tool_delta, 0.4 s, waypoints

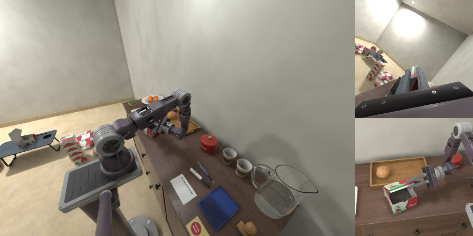R -188 446 687, -80 -6 59, 42 -76 49, 17. Camera 607, 0 54 84, 100 0 0

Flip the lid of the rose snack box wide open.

R493564498493500556493
